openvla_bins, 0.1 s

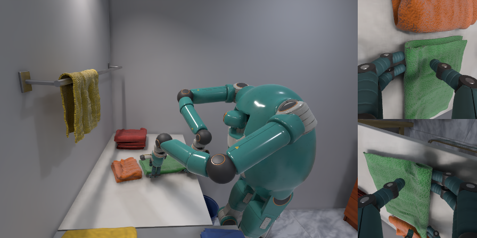R 40 249 1060, -32 70 63, 25 71 -66, 41, tips 0 -29 145, 12 29 147, -12 28 146. L -136 255 998, -31 68 66, -23 -73 64, 40, tips 0 29 145, 12 -28 147, -12 -28 147. Base. Camera 1356, 6 -96 -29

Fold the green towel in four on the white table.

129 125 122 128 128 128 81 128 128 128 128 128 128 128 128 128 130 126 122 128 128 128 80 128 128 128 128 128 128 128 128 128 128 128 128
